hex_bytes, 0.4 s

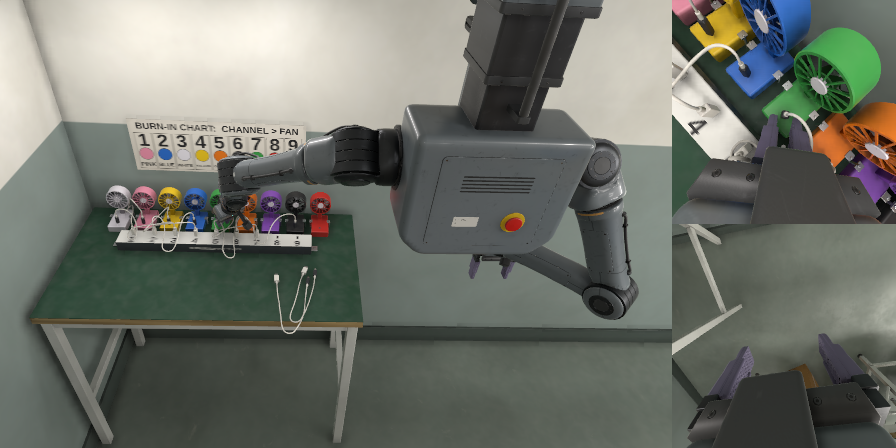R 540 1007 1032, 0 100 0, 100 0 6, 94. L -333 1072 1300, -35 84 40, 75 0 66, 20. Base. Camera 1133, 4 63 77, 100 -7 0

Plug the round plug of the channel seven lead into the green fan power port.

8008008008008008000008848045FA800800800CA0800800800
